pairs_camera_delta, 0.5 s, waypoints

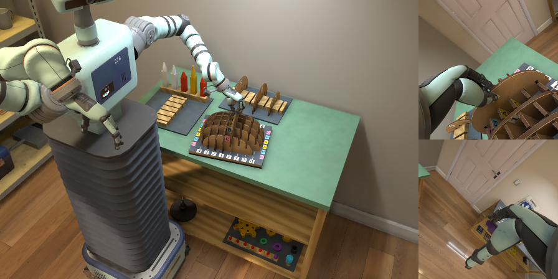R -247 -8 893, 0 75 67, 89 30 -34, 81, tips 13 -10 103, 18 89 104, 3 90 105. L 114 -116 1650, 10 78 62, -95 -11 30, 1, tips 13 -35 104, 19 -48 105, 3 -48 105. Base. Camera 1190, 0 -74 -67

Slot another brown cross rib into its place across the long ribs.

R: position x=+0 y=+0 z=+0 rotation rx=+0.0 ry=+0.0 rz=+0.1 | L: position x=+0 y=+16 z=+14 rotation rx=+0.0 ry=-0.1 rz=+0.0 grip=-1 thumb thumb_x=+1 thumb_y=-16 thumb_z=-7 index index_x=-1 index_y=+8 index_z=-4 middle middle_x=+1 middle_y=+6 middle_z=-3 | base forward=+0 left=+0 turn_left=+0.0
